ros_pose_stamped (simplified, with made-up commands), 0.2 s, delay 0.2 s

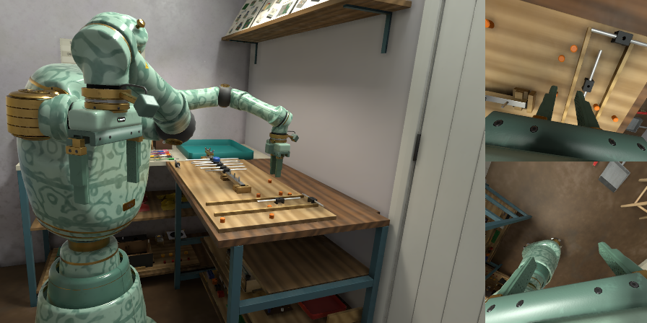R 412 -390 271, 0 0 -100, 0 -100 0, 110. L 524 400 117, -1 0 -100, 64 -77 -1, 32. Base. Camera 761 -813 440, -28 93 -23, 95 30 6
right_pose: {position: {x: 0.4119, y: -0.3898, z: 0.2710}, orientation: {x: 1.000, y: 0.000, z: 0.001, w: 0.001}}
right_gripper: {position: 0.1100}
left_pose: {position: {x: 0.5241, y: 0.4000, z: 0.1173}, orientation: {x: -0.940, y: -0.340, z: 0.003, w: 0.002}}
left_gripper: {position: 0.0319}
base: {forward: 0.0000, left: 0.0000, turn_left: 0.000}

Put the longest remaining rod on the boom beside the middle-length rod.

right_pose: {position: {x: 0.4116, y: -0.3897, z: 0.2711}, orientation: {x: 1.000, y: 0.000, z: 0.000, w: 0.000}}
left_pose: {position: {x: 0.5709, y: 0.3699, z: 0.0831}, orientation: {x: -0.940, y: -0.340, z: -0.002, w: -0.001}}
base: {forward: 0.0001, left: -0.0001, turn_left: 0.000}
